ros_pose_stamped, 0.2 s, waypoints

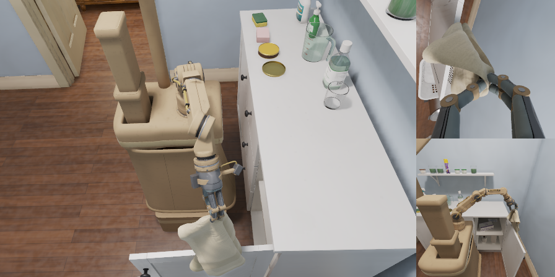R 144 -517 1069, 9 -60 -80, 42 -70 57, 0, tips 0 -6 119, 10 8 122, -10 10 123. Camera 157 -805 1749, -3 61 -79, 100 -1 -4
pose: {position: {x: 0.1440, y: -0.5174, z: 1.0687}, orientation: {x: 0.923, y: 0.218, z: -0.027, w: 0.317}}
gripper: {position: 0.0004}
thumb: {thumb_x: 0.0000, thumb_y: -0.0058, thumb_z: 0.1190}
index: {index_x: 0.0097, index_y: 0.0079, index_z: 0.1217}
middle: {middle_x: -0.0097, middle_y: 0.0101, middle_z: 0.1229}

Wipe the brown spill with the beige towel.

pose: {position: {x: 0.1549, y: -0.5225, z: 1.0860}, orientation: {x: 0.894, y: 0.279, z: -0.048, w: 0.348}}
gripper: {position: 0.0000}
thumb: {thumb_x: 0.0000, thumb_y: 0.0132, thumb_z: 0.1070}
index: {index_x: 0.0097, index_y: -0.0094, index_z: 0.1126}
middle: {middle_x: -0.0097, middle_y: -0.0096, middle_z: 0.1128}
